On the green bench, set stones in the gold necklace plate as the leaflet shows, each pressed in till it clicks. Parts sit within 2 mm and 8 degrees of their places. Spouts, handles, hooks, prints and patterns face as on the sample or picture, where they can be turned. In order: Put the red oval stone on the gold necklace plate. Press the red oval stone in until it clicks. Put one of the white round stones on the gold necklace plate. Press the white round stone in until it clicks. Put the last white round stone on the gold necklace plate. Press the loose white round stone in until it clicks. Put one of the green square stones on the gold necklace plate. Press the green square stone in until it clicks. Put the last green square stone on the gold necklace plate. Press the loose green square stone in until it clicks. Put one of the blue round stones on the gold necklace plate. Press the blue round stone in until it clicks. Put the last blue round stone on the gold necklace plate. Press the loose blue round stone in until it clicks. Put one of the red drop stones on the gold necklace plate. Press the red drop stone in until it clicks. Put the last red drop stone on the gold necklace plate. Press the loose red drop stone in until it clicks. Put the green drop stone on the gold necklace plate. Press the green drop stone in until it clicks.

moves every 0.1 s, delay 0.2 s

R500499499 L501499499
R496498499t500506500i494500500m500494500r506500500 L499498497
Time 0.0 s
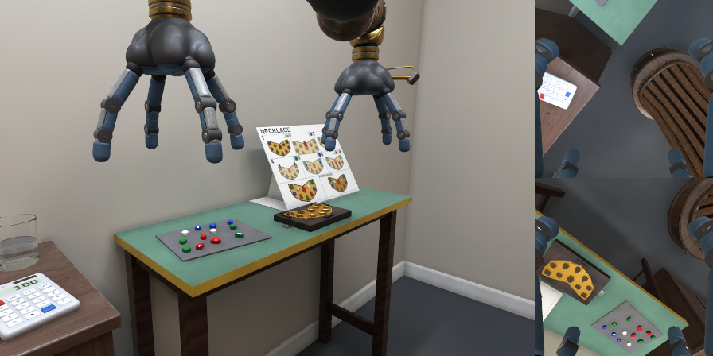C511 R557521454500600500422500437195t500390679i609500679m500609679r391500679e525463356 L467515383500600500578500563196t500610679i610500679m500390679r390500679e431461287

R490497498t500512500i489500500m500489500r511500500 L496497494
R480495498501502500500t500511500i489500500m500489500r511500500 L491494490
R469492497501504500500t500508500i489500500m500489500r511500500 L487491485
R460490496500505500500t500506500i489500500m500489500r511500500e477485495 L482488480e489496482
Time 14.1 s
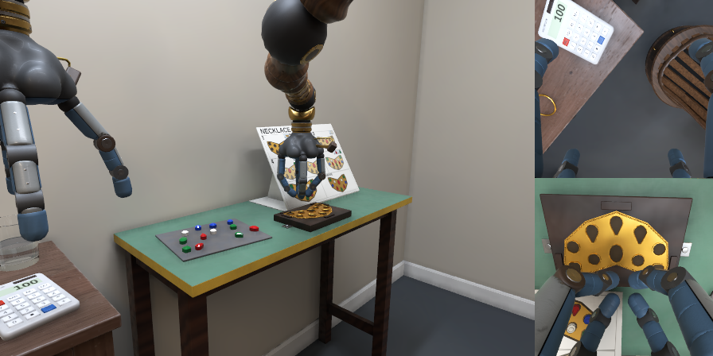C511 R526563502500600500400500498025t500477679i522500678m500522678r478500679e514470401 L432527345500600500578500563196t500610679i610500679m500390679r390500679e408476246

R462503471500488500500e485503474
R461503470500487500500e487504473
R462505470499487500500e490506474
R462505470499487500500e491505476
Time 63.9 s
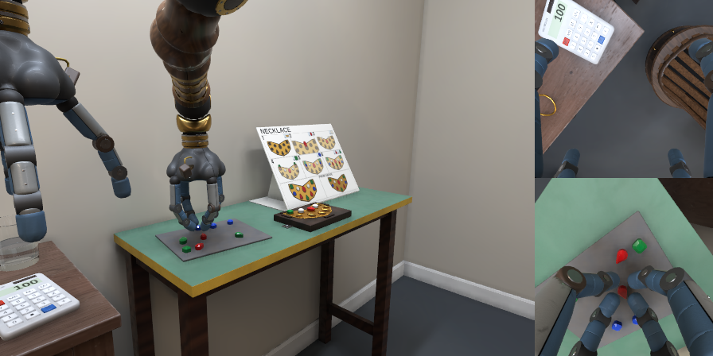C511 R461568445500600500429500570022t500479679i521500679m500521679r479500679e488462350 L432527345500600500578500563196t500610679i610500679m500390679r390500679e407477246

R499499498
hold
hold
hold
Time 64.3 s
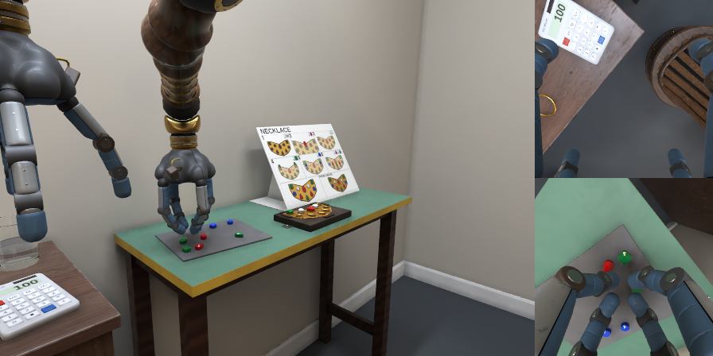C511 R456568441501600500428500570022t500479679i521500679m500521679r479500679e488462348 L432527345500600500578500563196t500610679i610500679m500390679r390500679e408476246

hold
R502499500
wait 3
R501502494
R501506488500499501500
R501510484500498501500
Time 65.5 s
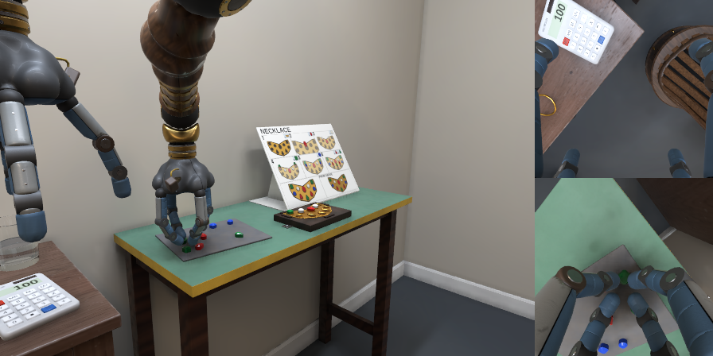C511 R456574435500600500427500568022t500479679i521500679m500521679r479500679e489465343 L432527345500600500578500563196t500610679i610500679m500390679r390500679e408476246

R502507499e500500506
R503504500r496499502
R502501500
hold
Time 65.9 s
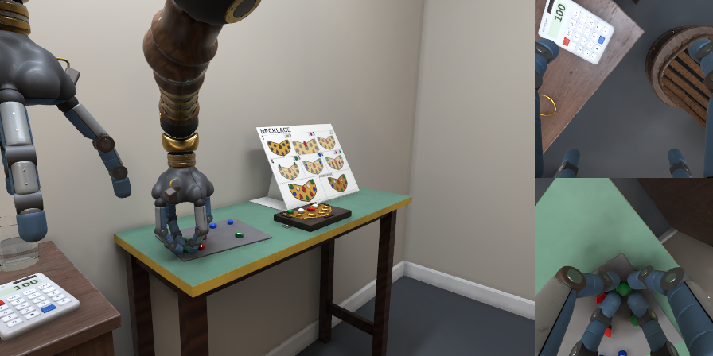C511 R455577434500600500427500568022t500479679i520500679m500520679r480500678e490466344 L432527345500600500578500563196t500610679i610500679m500390679r390500679e408476246

hold
Rt500505500i496500500m500496500r505500500
Rt500503499i496500498m500496498r504500498
Rt500504498i494500497m500493497r506500497
Rt500504498i494500497m500494497r506500497
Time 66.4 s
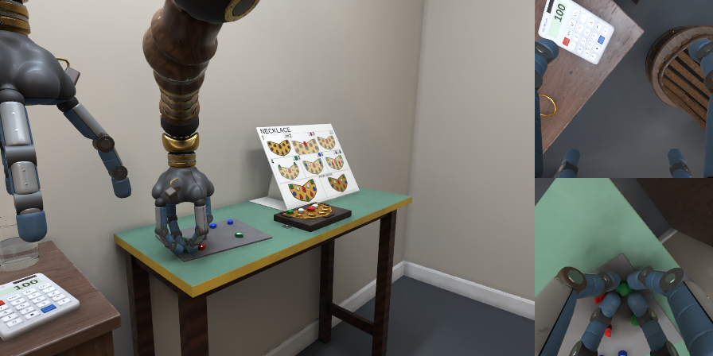C511 R456577434500600500427500568019t500481679i519500679m500519679r481500679e490466344 L432527345500600500578500563196t500610679i610500679m500390679r390500679e408476246

hold
Rr504500499
hold
hold
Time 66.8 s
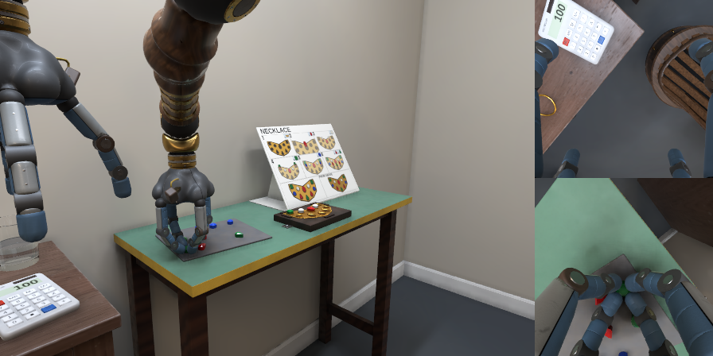C511 R456578434500600500427500568014t500483678i516499677m500516677r484500678e490466344 L432527345500600500578500563196t500610679i610500679m500390679r390500679e408476246

R501496501
R502490502
R506483504r504500498
R511478509
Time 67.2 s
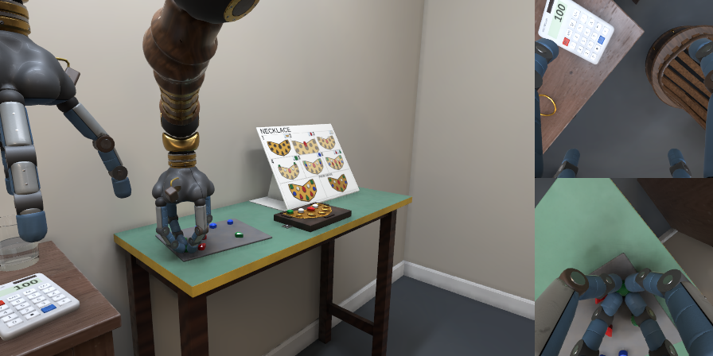C511 R456577434500600500427500568013t500483678i516499677m500516677r484500678e490466344 L432527345500600500578500563196t500610679i610500679m500390679r390500679e408476246

R518478516
R525481525e497495516
R533487532m500497499e499497525
R539492537e503501531
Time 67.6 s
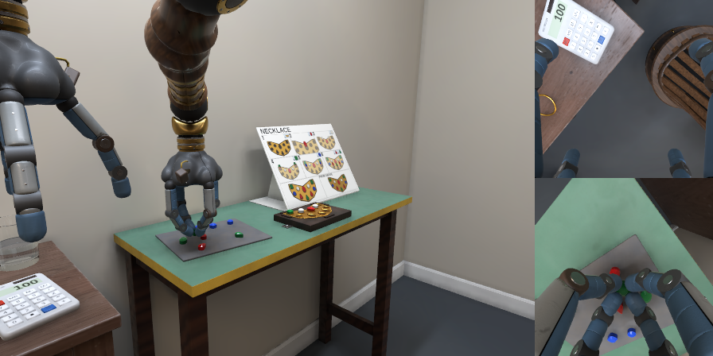C511 R461568439500600500427500568013t500483678i516499677m500516677r484500678e489464343 L432527345500600500578500563196t500610679i610500679m500390679r390500679e408476246

R541496539500501500500e506503534
R541497540e508504536
R541498539e509503538
R541498539500501500500e511502539
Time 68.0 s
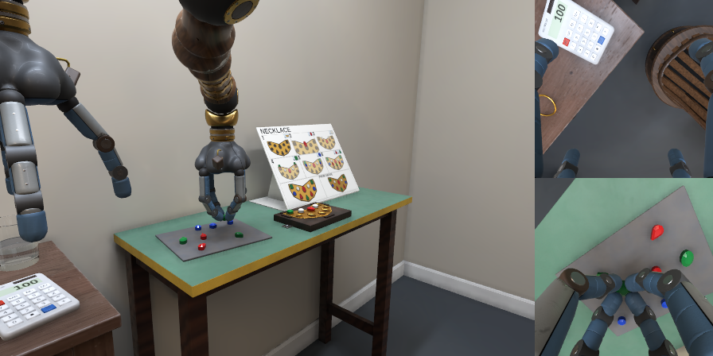C511 R475565454500600500427500568013t500483678i516499677m500516678r484500678e490464355 L432527345500600500578500563196t500610679i610500679m500390679r390500679e408476246

R540498539e513502540
R540498539501501500500r505501497e515502540
R541498539501501500500e517500541
R541498539e519499542
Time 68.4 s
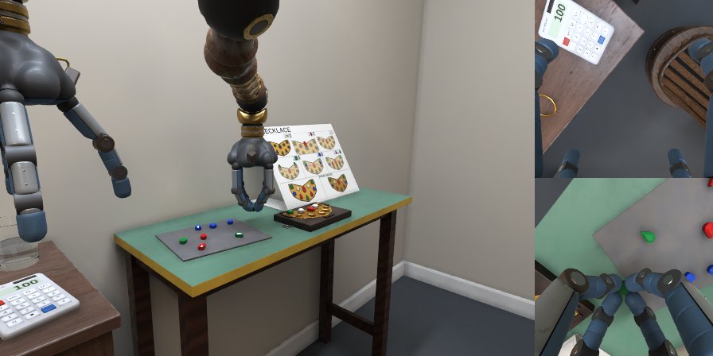C511 R494565474500600499428500569013t500483678i516499677m500516678r484500678e494465371 L432527345500600500578500563196t500610679i610500679m500390679r390500679e408477246

R541499539501501500500r504500498e521498543
R541498539i496501498e523497543
R541498539e526496543
R541498539501501500500e529496543
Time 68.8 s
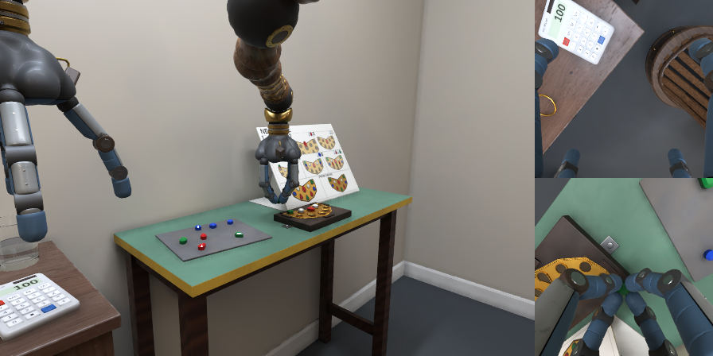C511 R511564491500600500429500570013t500483678i516499677m500516678r484500678e502464389 L432527345500600500578500563196t500610679i610500679m500390679r390500679e408476246

R540498539e532494544
R540497538
R538497536
R533498531
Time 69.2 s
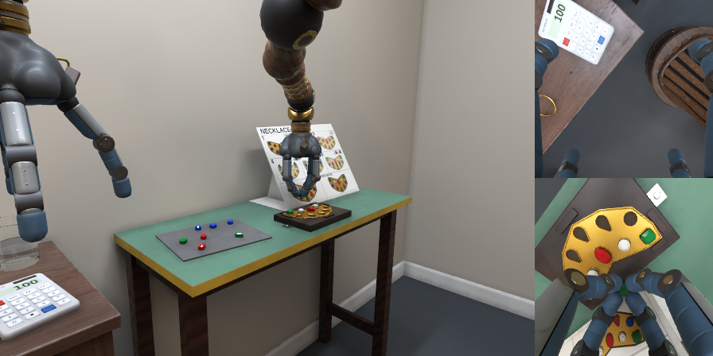C511 R529564509500600500429500571013t500483678i516500677m500516678r484500678e514462408 L432527345500600500578500563196t500610679i610500679m500390679r390500679e408477246

R524499522m500496498
R516498514501501500500
R507498506
R502498501
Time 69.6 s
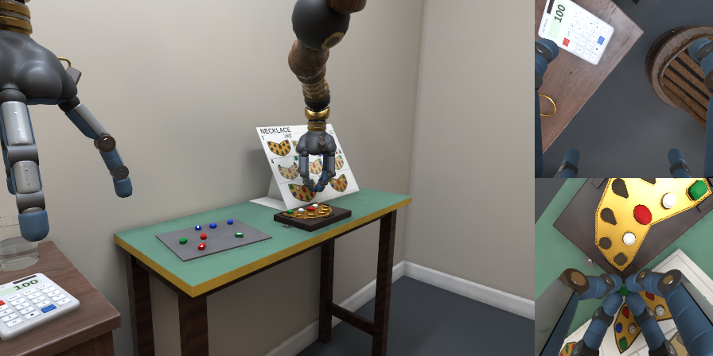C511 R541563521500600500429500571013t500483678i516500677m500516678r484500678e528460422 L432527346500600500578500563196t500610679i610500679m500390679r390500679e408476246

hold
hold
hold
hold
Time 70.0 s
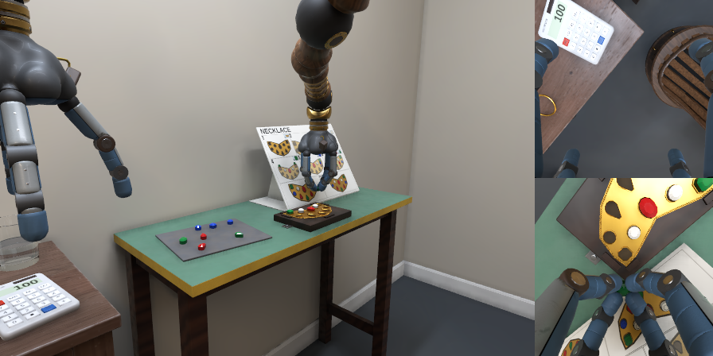C511 R542563523500600500430500571013t500483678i516500677m500516678r484500678e530459424 L432527345500600500578500563196t500610679i610500679m500390679r390500679e408476246

R500499499
R499499498
hold
hold
hold
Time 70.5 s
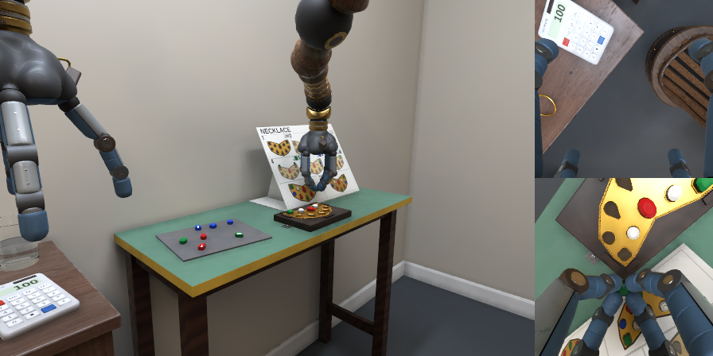C511 R542563523500600500430500571013t500483678i516500677m500516678r484500678e530459424 L432527345500600500578500563196t500610679i610500679m500390679r390500679e408476246

R501501495
R501504490
R501507484e492505492
R500510481
R500512485
